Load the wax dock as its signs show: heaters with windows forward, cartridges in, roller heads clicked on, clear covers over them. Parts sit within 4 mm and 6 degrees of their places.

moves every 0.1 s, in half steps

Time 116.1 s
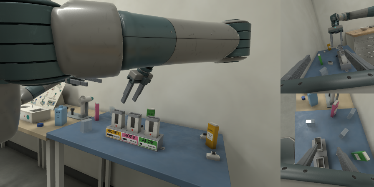C508 R490538452465587534569500572072e557476357 L431521491594509467466510406128e334548442

R583470566511570509500
R581490572512568507500
R578504575512568507500e495496509
R576518578513570506500
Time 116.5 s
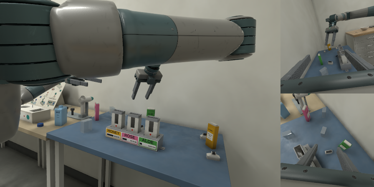C508 R504536465479583552593500538072e558474354 L431521491594509467466510406128e334548442

R573528579513570503500
R568538578514566501500
R565544575513562500500
R556548565511550499500
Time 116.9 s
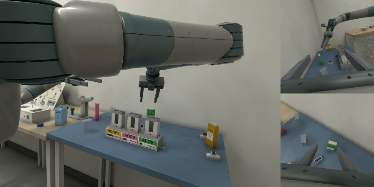C508 R515542478498579561600501503072e555477361 L431521491594509467466510406128e334548442

R542544554510536498500
R523528532
R510514513
R502500501501502498500
